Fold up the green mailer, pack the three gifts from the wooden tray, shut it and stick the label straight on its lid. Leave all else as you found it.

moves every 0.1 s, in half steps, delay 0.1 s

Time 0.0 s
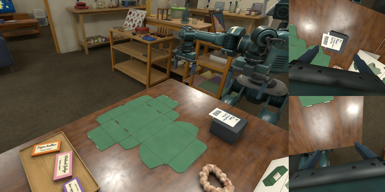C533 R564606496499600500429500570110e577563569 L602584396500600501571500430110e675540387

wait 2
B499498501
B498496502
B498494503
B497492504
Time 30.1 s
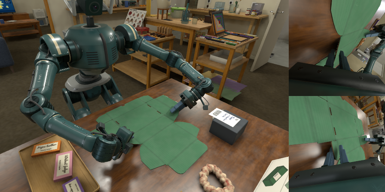C533 R491629375530560574547423544016e408588371 L539631422424561477452423457016e549589503

hold
R500500500500500500500
hold
hold
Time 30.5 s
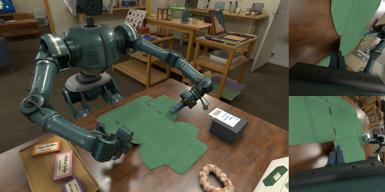C533 R491629375530560574547423543003e408588371 L539631422424561477452423457002e549589503

hold
Le504494502
Le508480504
L500500498e510468499
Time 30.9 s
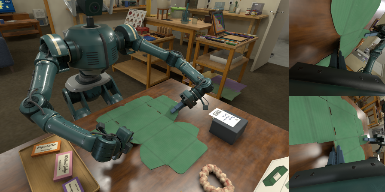C533 R491629375530560574547423543002e408588371 L539631422424560476452423457002e549589503

R500500500 Le510462495
Le508462496
L500500500e506466498
Le506464494
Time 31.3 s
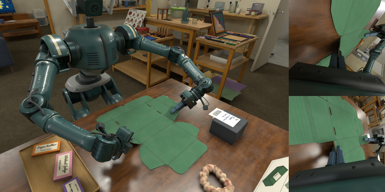C533 R491629375530560574547423543002e408589371 L539631422424560476453423457002e551582502

Le504462494
Le501462490
Le501464484
Le499464486
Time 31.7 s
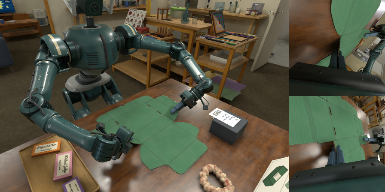C533 R491629375530560574547423543002e408589371 L539631422424560476453423457002e552574501

Re502492496
Re502474492
Re503466490
Re502466492
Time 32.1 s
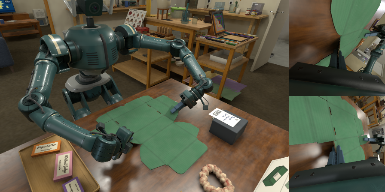C533 R491629375530560574547423543002e408586370 L539631422424560476453423457002e552570499

Re506464492
Re506464494
Re508464496
R500500502502500502500e512464497
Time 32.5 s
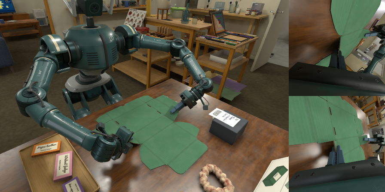C533 R491629375530560574547423543002e408579368 L539631422424560476453423457002e552570499

Re512466499
Re516468499
R500500502500500500500e514468499 L500500500498500498500
R498498504488500495500e488468495 L496496500491498486500
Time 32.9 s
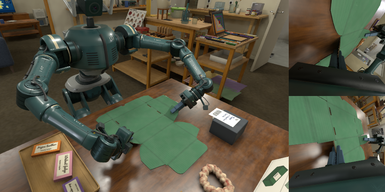C533 R491629375531560574547423543002e411572368 L539631422424560476453423457002e552570499

R496494508471502488500 L494492502482498473500
R493492512459500474500 L492488506468498460500
R491490513452496459500 L491486511453502455500
R489494513455488442500 L493490512436512460500
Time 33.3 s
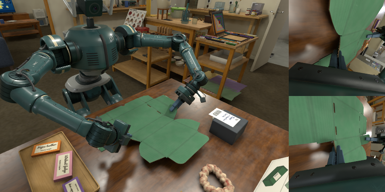C533 R490627376540570558537429560002e402563366 L537629424438571466437429468002e554564508

R487496511462478430500 L495494514426524468500
R485500511466464426500 L495498516422534470500
R486502509462456428500 L495500514424542468500
R488504507456450430500 L497504514428550462500
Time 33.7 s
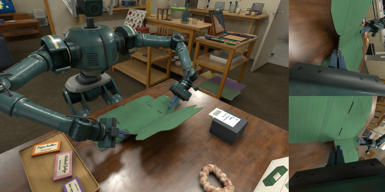C533 R487626378566557549491441580003e382569366 L536628427446557438421441515003e555570528

R490506505452444433500 L495508512431556456500e492542508
R494504504449442439500 L494508508435558450500
R496504504445442443500 L494506504439560443500
R496502506439442449500e522514499 L494504502443560439500
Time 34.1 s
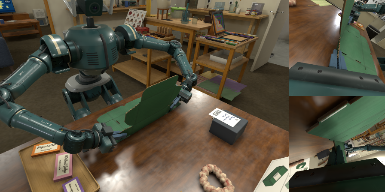C533 R485626378570542558445480581002e377581369 L536628429437542434423478560002e553580533

R498502506433442454500 L492502500448558433500
R498502508428446460500 L490502503454554426500
R499502510426452464500 L488500501458548422500
R499500512422460468500e488474497 L486500501460542420500
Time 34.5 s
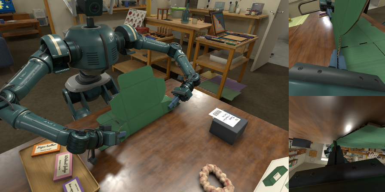C533 R484626380559549564420543542002e381583369 L534628430432549446463541583002e553583530

R497500514420468468500e478466497 L486500503457534418500
R495504516420476466500 L486502505456522420500
R493510516424484464500 L486506507454514422500
R493512514438490465500 L486506507456508436500e491484555
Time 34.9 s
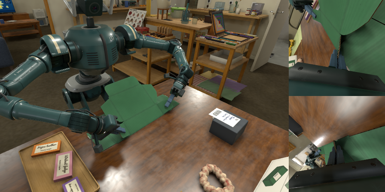C533 R483626382561565546428570496002e376578369 L532629431448565444509569572002e553579535

R493516512450494469500 L488510505461504452500e490490545
R498516508473498479500 L494510498473502475500e493500524
R504514502498502494500 L500508492490498499500
R517514487527506509500 L513508479507494526500
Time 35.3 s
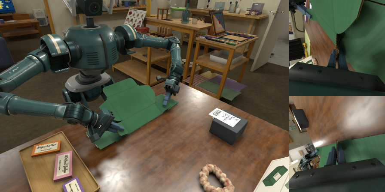C533 R481626384572563529444577471007e368576371 L530629433466564431534577555007e551577543

R527508472553512517500 L526502466519488551500
R530502466571518520500 L532496462524482569500
R526500466581522522500 L528496468525478581500
R524500469583532521500 L529496474525470583500
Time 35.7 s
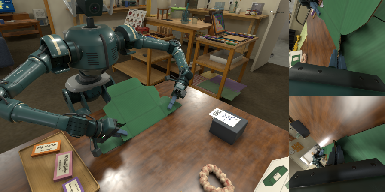C533 R486627378568557545432573509003e374580369 L536629427450558436496572569003e552580536

R524500471581540522500 L525498477527462581500
R521500475575548522500 L521496477526454573500e497512490
R521500479569556524500 L517498479526446569500e498504506
R519500487561566523500e474490503 L513496481521438559500
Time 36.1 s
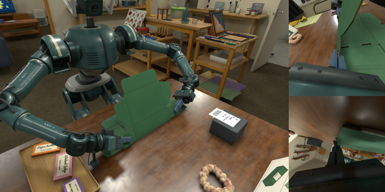C533 R491627372576541550436540565002e380585369 L541629422445542428440539569002e552585531

R518500491551570519500e470478502 L507494482517432547500
R516500495537570516500e476464497 L501492482512432535500
R516502499527566513500e495448490 L497494484507436524500
R516502503519562509500 L493492484503440516500
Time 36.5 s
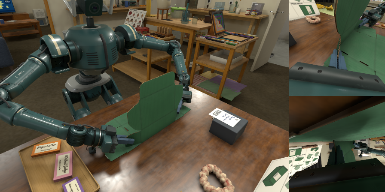C533 R494627370590539521474508596002e375581370 L543630419473541413406507533002e552581536

R516498505512556505500 L491488482499446510500
R514498503510552503500 L491488482496448506500e508470458
R518500501508556504500e557480489 L491490480496446504500e504508460
R522502503504564504500e576508492 L491494478496438504500e501538442
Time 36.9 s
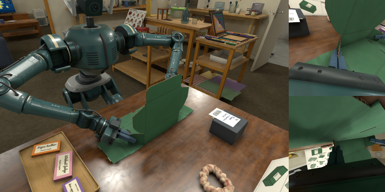C533 R496626370591540489512501599002e381568367 L543629417505543410400501495002e555568530

R524506503504570504500 L491498476496430502500e497544412
R526504501502572504500 L491496474494428500500e485546383
R522502501500560502500 L493494476494438500500
R516502501500540502500 L497494484494460500500
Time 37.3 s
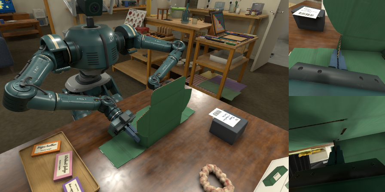C533 R501626371569542442565500576002e401572366 L541629412552545427419501442002e554575511

R508500496500506502500 L503492490494494500500
R499500490502468502500 L512492497496532500500
R491500486504442502510 L516494503496558502510
R489500489506434502504 L516494505498568502504
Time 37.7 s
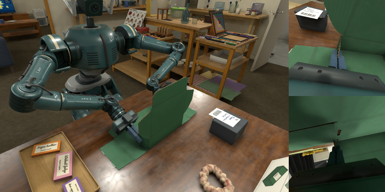C533 R503627370569542441565499576002e405573367 L543629410553545428419501441002e553577507

R491498486506432502506 L518500507500568504509
R493498484508436502500 L518502505500564506500
R493496484508446500520 L514502507502554506523
R493498490506462500500 L510500507502538504500
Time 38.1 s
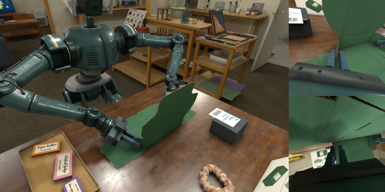C533 R501626366588545486518496598017e387567366 L547628412507545411401496490017e555570525

R492500494504476502513 L506500508500524502513
R494498496502486502500 L504500506500514502500
R496500496500492500500 L502500502502508502500
L500500500
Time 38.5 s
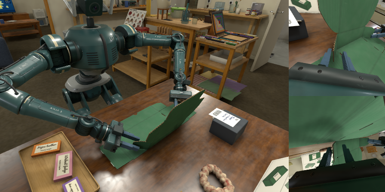C533 R499626365589546502502494600035e384566366 L548628413492546411400494506034e555568528

R500500500 L500500500500500500500
hold
hold
R490490499509500510500 L505488510508502508500
